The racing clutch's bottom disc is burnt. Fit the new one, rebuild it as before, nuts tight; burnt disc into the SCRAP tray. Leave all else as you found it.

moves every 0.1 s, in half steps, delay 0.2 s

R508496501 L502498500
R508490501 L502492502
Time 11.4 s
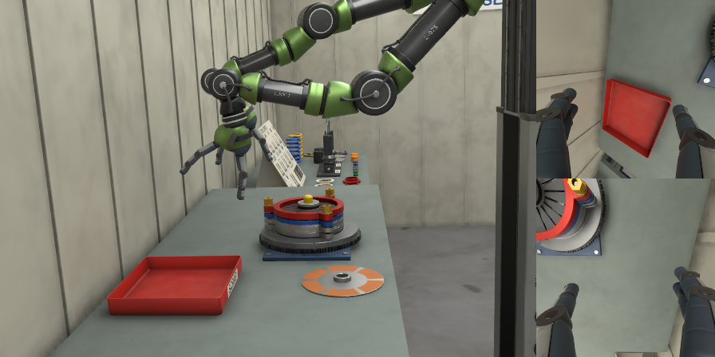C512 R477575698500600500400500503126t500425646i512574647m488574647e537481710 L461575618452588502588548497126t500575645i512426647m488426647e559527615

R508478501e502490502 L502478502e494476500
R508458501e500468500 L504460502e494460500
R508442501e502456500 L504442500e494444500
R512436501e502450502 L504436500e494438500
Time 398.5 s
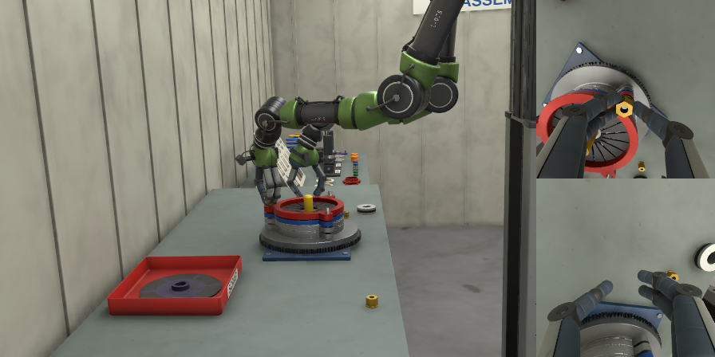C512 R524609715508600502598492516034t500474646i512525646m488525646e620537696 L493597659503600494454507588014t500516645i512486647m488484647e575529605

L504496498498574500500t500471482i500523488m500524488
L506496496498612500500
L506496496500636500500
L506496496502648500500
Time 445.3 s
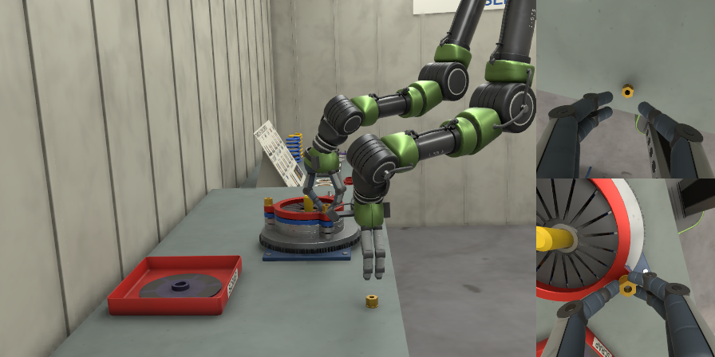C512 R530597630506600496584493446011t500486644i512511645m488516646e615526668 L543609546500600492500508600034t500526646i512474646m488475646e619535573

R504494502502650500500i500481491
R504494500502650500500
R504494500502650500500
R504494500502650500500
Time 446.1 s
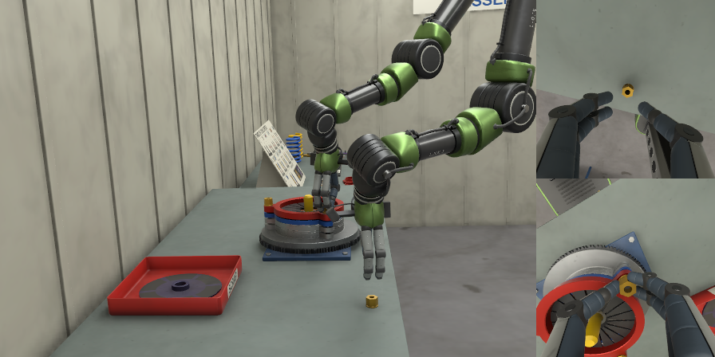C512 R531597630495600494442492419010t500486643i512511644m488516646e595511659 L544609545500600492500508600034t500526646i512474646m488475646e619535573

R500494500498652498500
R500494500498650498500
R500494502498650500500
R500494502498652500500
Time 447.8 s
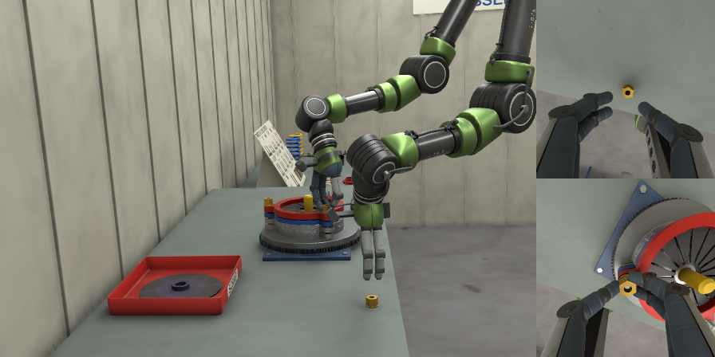C512 R530597629496600507453492588011t500486644i512512645m488516646e603521672 L543609545500600492500508600034t500526646i512474646m488475646e619535573

Rt500498500i500504500m500504500
Rt500493500i500510500m500506500
Rt500491501i500512501
Rt500493501i500511501m500504500
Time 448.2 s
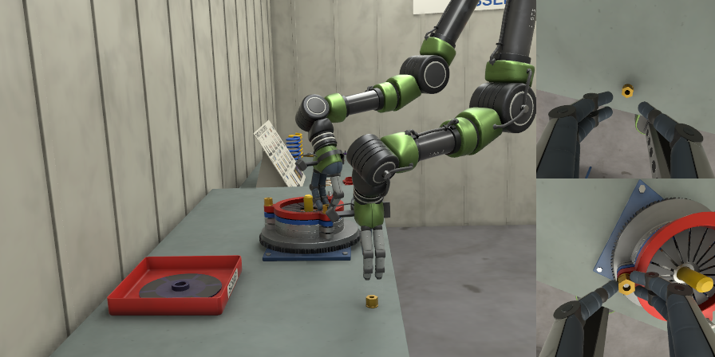C512 R530597629496600507453492588018t500482644i512515645m488519646e603521672 L544609546500600492500508600034t500526646i512474646m488475646e619535573

Rt500497501i500504501
R500498502500496500500
R502496502500460500500
R502494504500418500500i500499500
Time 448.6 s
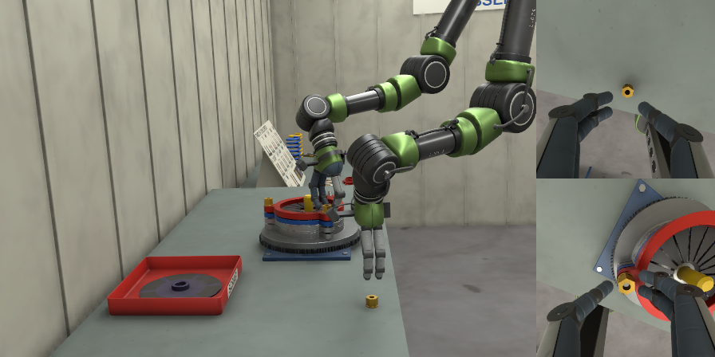C512 R531597629496600507453492588034t500474645i512526646m488524646e603521672 L544609546500600492500508600034t500526646i512474646m488475646e619535573

R504494504500384500500
R504494504500368498500
R506496502500362498500
R506496504500358498500
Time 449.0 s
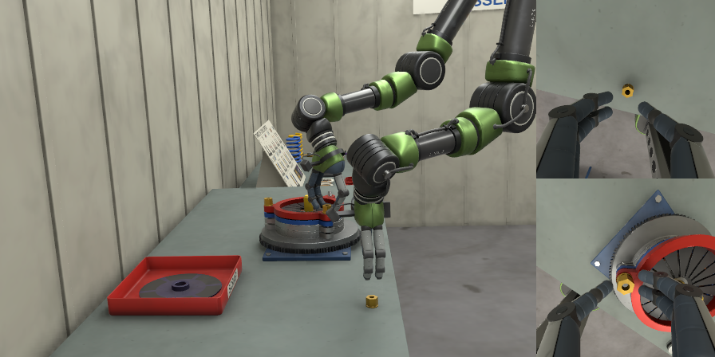C512 R530597630493600505426492567034t500474645i512526646m488525646e599518670 L544609545500600492500508600034t500526646i512474646m488475646e619535573

R506496504502358498500
R506496504502358498500
R504496504502358498500
R504496504502358498500
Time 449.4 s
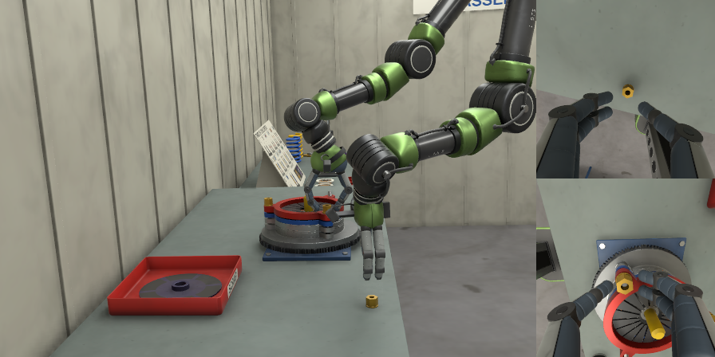C512 R530597630491600500401491507034t500474645i512525646m488525646e592510663 L543609545500600492500508600034t500526646i512474646m488475646e619535573

R502496504502358498500
R504496504502358498500
R502496504502358500500
R504498504502358500500
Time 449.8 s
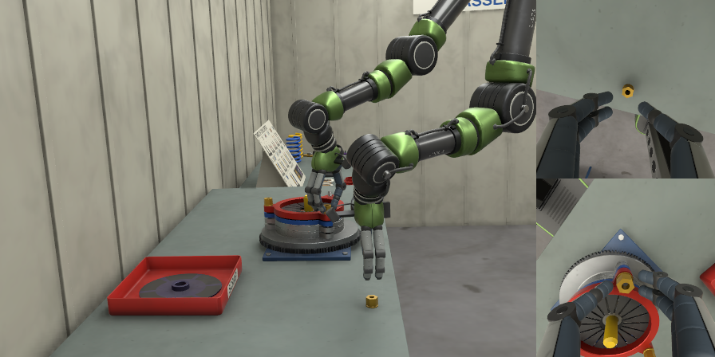C512 R530597630494600494432492427034t500474645i512525646m488525646e593509659 L544609545500600492500508600034t500526646i512474646m488475646e619535573

R502500506502358500500
R504502506504362502500
R502502506504396502500
hold
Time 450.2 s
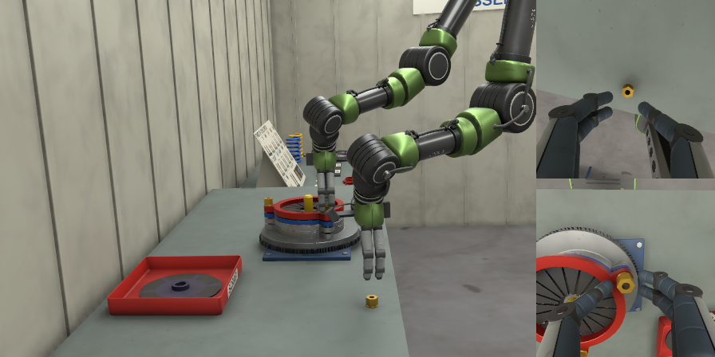C512 R530596630500600492503492400034t500474645i512525646m488525646e602516660 L544609545500600492500508600034t500526646i512474646m488475646e619535573

hold
R504500502500492500500
R502498500
hold
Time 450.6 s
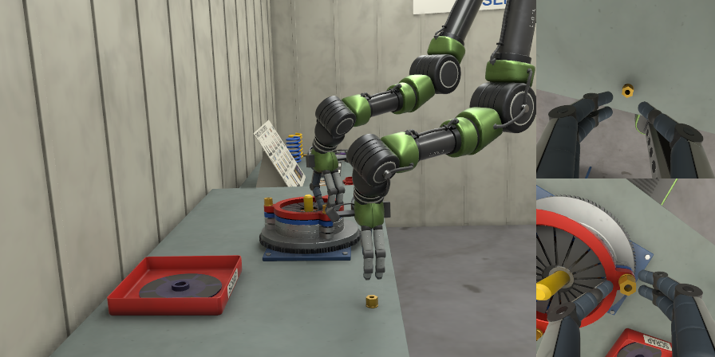C512 R530597630503600494546494411034t500474645i512525646m488525646e608521663 L544609546500600492500508600034t500526646i512474646m488475646e619535573

Rt500503500i500497500m500498500
Rt500505500i500495500m500496500
hold
Rt500505500i500495500m500496500
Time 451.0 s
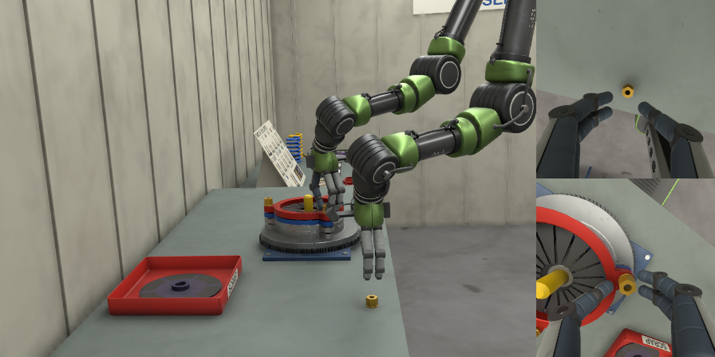C512 R530597630503600494547494412032t500475645i512524646m488524646e608521663 L543609545500600492500508600034t500526646i512474646m488475646e619535573

Rt500505500i500495500m500496500
Rt500505500i500495500
Rt500505500i500495500m500496500
Rt500505500i500495500
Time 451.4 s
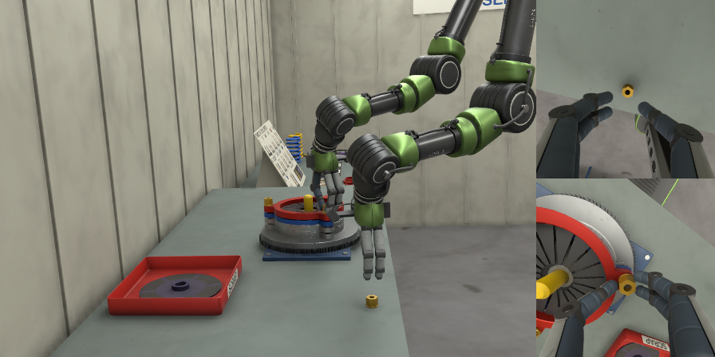C512 R530597630503600494546493412020t500482645i512518647m488519646e608521663 L544609545500600492500508600034t500526646i512474646m488475646e619535573

Rt500499500i500495500m500496500
Rt500511496i500492497m500492498
Rt500524488i500482492m500482493
Rt500534478i500474486m500474487
Rt500532479i500476487
Rt500532480i500475487m500473487
